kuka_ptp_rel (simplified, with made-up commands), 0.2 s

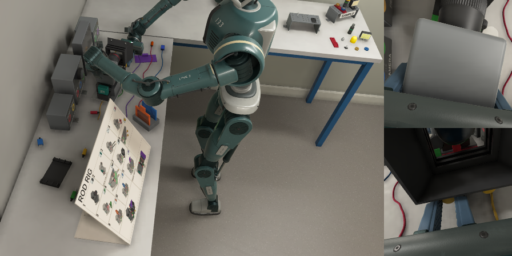R joints 61 43 -103 67 1 49 -125, 506 -130 45, 16 94 -30, 99 -17 0, 19. L joints 69 16 -74 57 -87 74 116, 562 25 102, -8 -45 -89, -99 17 0, 82. Torso joints 494. Base. Camera 244 1196 1226, -5 -63 -77, -99 -5 10

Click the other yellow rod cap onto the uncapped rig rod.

R: PTP_REL {A1 0.00, A2 -0.01, A3 0.02, A4 0.09, A5 -0.02, A6 -0.10, A7 0.02}
R: GRIP(1.2)
L: GRIP(68.9)
